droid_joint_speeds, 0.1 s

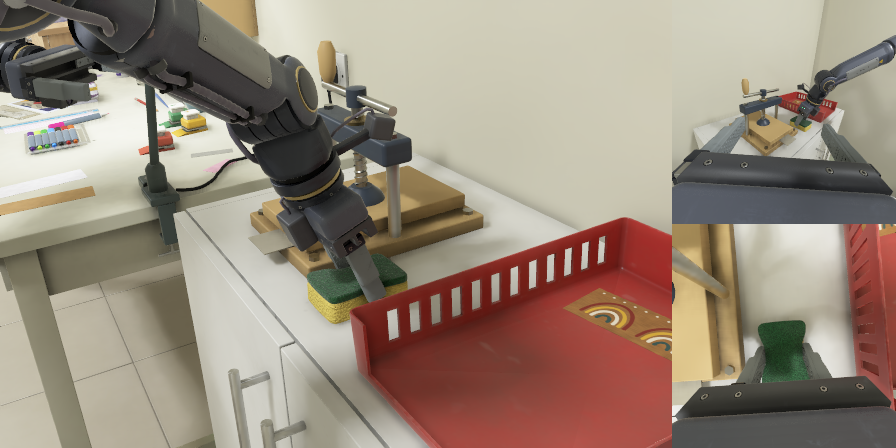R joints 5 45 22 91 119 -44 50, 586 -138 28, 35 0 -94, 0 -100 0, 51. L joints 25 9 -8 129 85 70 30, 425 198 211, 64 -76 -7, -77 -64 -1, 110. Torso joints 429. Camera 287 -719 396, 39 82 -42, 89 -46 -7

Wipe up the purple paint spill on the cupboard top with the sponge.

[0.00, 0.00, 0.00, 0.00, 0.00, 0.00, 0.00, 0.55, 0.00, 0.00, 0.00, 0.00, 0.00, 0.00, 0.00, 0.00, 0.000]
